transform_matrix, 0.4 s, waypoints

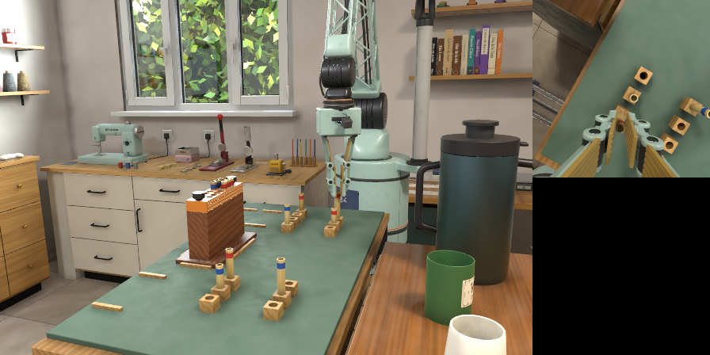R 424 265 132, 0 0 -100, 85 -53 0, 15. Base. Camera 1356 1271 453, -54 -81 -20, -83 56 -3
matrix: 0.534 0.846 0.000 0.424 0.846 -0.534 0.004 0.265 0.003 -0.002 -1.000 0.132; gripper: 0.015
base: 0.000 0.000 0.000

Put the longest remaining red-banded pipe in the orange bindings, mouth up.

matrix: 0.533 0.846 -0.001 0.424 0.846 -0.533 0.003 0.265 0.002 -0.002 -1.000 0.145; gripper: 0.008
